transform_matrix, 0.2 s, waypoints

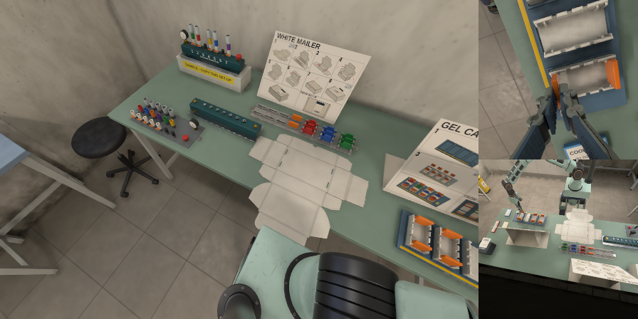R 314 -555 84, -1 0 -100, 100 -4 -1, 7. Base. Camera -21 168 702, 45 25 -86, 48 -88 0
matrix: 0.044 0.999 -0.009 0.314 0.999 -0.044 0.004 -0.555 0.004 -0.009 -1.000 0.084; gripper: 0.007
base: 0.000 0.000 0.000

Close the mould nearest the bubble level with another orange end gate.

matrix: 0.044 0.999 -0.009 0.314 0.999 -0.044 0.004 -0.556 0.004 -0.009 -1.000 0.074; gripper: 0.000
